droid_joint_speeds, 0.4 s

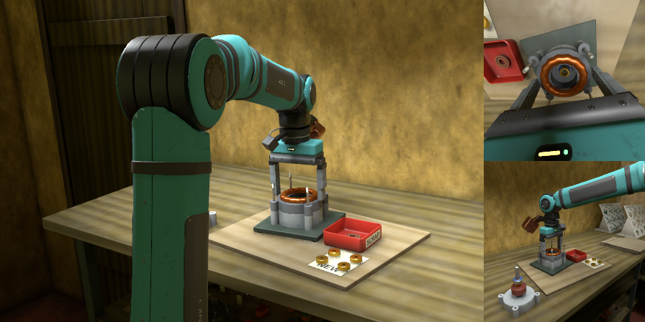R joints -12 8 97 0 74 11, 720 138 91, 0 0 -100, -2 100 0, 101. Camera -375 -445 509, 80 54 -26, 54 -84 -7

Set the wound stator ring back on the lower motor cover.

[-0.02, -0.02, -0.08, 0.00, 0.10, 0.02, 0.08]
